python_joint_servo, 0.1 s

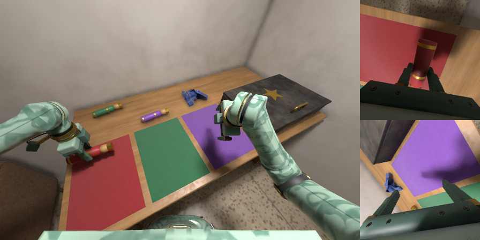R joints 39 21 -32 131 125 164 59, 474 -163 142, 50 -1 -87, -87 0 -50, 110. L joints 33 71 -33 119 113 -115 10, 379 371 66, -9 -3 -100, 91 40 -9, 37. Torso joints 276. Base. Head 0 50. Camera 168 0 527, 64 0 -77, 0 -100 0
right.servo_j([0.684, 0.360, -0.555, 2.283, 2.179, 2.860, 1.025])
right.gripper.move(0.110)
left.servo_j([0.579, 1.236, -0.571, 2.070, 1.981, -2.013, 0.173])
left.gripper.move(0.037)
torso.move(0.276)
base.move(0.000, 0.000, 0.000)
head.move(-0.001, 0.872)

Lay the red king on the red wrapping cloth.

left.servo_j([0.540, 1.287, -0.598, 2.196, 2.015, -1.969, 0.272])
left.gripper.move(0.033)
head.move(-0.004, 0.872)
